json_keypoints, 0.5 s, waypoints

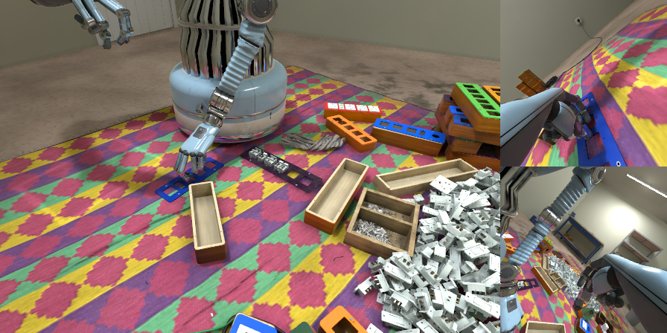R 500 -18 439, 0 31 -95, -17 94 31, 30, tips 16 66 127, 25 112 127, 6 112 128, -9 62 72, -20 60 63. L 412 74 28, -5 0 -100, -99 16 5, 16, tips 16 -73 126, 26 -105 127, 7 -105 127, -9 -63 71, -21 -60 62. Camera 994 545 591, -73 -33 -60, -41 91 0
{"right": {"points": [500.2, -56.1, 552.6, 504.7, -41.6, 431.0, 496.2, 4.9, 446.4], "thumb": [16.2, 65.8, 127.0], "index": [25.5, 112.2, 127.4], "middle": [6.4, 111.9, 127.6], "ring": [-9.2, 62.5, 71.9], "little": [-20.4, 60.3, 62.7]}, "left": {"points": [418.8, 73.4, 148.2, 394.6, 76.7, 29.3, 430.1, 70.9, 27.4], "thumb": [15.8, -72.8, 126.1], "index": [25.6, -105.0, 127.3], "middle": [6.6, -105.4, 127.1], "ring": [-9.1, -62.7, 70.7], "little": [-20.8, -60.2, 61.9]}}

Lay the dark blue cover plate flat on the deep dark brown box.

{"right": {"points": [499.8, -55.4, 552.6, 504.2, -40.7, 431.0, 495.7, 5.6, 446.4], "index": [25.8, 112.2, 127.4], "middle": [6.4, 112.7, 127.2], "ring": [-9.4, 63.4, 72.0], "little": [-20.2, 61.2, 62.6]}, "left": {"points": [418.6, 73.3, 148.2, 398.2, 76.3, 29.1, 426.4, 71.4, 27.6], "thumb": [16.4, -77.2, 125.7], "index": [25.6, -101.7, 127.3], "middle": [7.1, -102.0, 127.1], "ring": [-9.3, -62.7, 70.7], "little": [-20.1, -60.2, 62.5]}}
